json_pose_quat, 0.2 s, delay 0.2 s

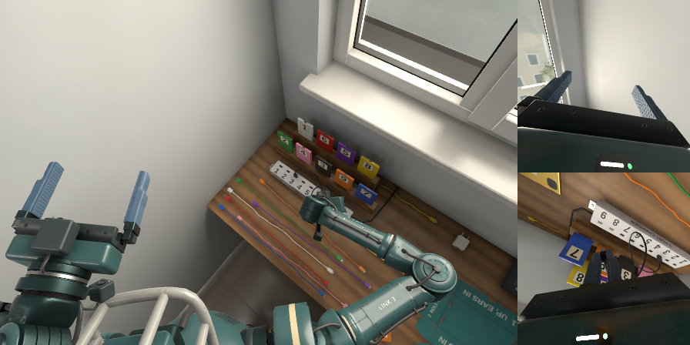R 424 -387 176, 30 -38 -87, 20 92 -34, 11. L 322 -1 802, 97 -20 -11, 22 95 21, 110. Base. Camera 120 -249 1142, 43 8 -90, -13 -98 -15
{"right": {"position": [0.424, -0.387, 0.176], "rotation": [0.167, 0.071, 0.965, -0.187], "gripper": 0.011}, "left": {"position": [0.322, -0.001, 0.802], "rotation": [0.667, 0.152, 0.729, 0.004], "gripper": 0.110}, "base": [0.000, 0.000, 0.000]}

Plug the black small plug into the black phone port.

{"right": {"position": [0.494, -0.370, 0.197], "rotation": [0.312, 0.232, 0.901, -0.192], "gripper": 0.000}}
